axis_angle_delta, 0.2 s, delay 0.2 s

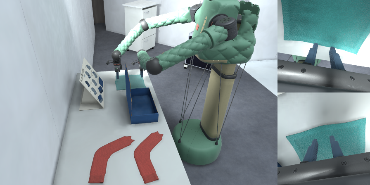R 810 -185 69, 0 0 -100, -3 -100 0, 32. L 584 -176 71, 0 0 -100, -3 -100 0, 32. Base. Camera 880 1547 1013, -13 -83 -55, -99 15 0

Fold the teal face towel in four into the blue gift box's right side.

right position: 0.1 0.0 -5.0; rotation: 0.13 0.13 -0.98 0.5
left position: -0.1 0.0 -5.1; rotation: -0.04 -0.66 -0.75 0.7
base: 0.0 0.0 0.0
